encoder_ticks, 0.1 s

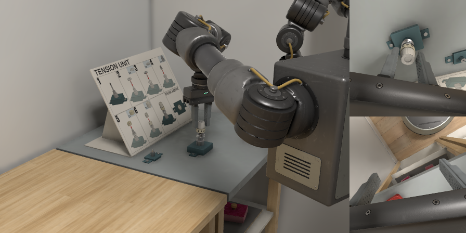R joints 125 16 -93 139 -69 35 -148, 306 -124 191, -10 -10 -99, -10 99 -9, 110. L joints 107 -9 -113 63 -75 26 154, 583 -9 96, 0 0 -100, 14 99 0, 32. Torso joints 685. Camera -559 951 637, 76 -57 -33, -60 -80 1
3470,2227,989,3630,1265,2443,360,110,3263,1950,763,2765,1197,2345,3797,32,685

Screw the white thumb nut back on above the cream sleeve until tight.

3470,2227,990,3631,1265,2443,360,110,3261,1949,765,2763,1195,2343,3806,32,685
